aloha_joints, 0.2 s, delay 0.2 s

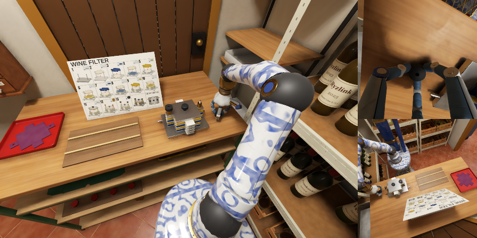R joints 57 35 40 92 -24 63 -94, 492 -232 20, 0 0 -100, 10 100 0, 31, tips 0 -24 146, 20 11 145, -21 12 145. Torso joints 421. Base. Camera 16 129 594, 65 -18 -74, -27 -96 0
[0.988, 0.606, 0.703, 1.604, -0.425, 1.096, -1.647, 0.22, 0.000, -0.024, 0.146, 0.020, 0.011, 0.145, -0.021, 0.012, 0.145, 0.421, 0.000, 0.000, 0.000]

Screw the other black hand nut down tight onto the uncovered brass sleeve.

[0.993, 0.590, 0.711, 1.590, -0.413, 1.123, -1.656, 0.09, 0.000, 0.006, 0.129, -0.015, -0.008, 0.119, 0.014, -0.008, 0.120, 0.421, 0.000, 0.000, 0.000]
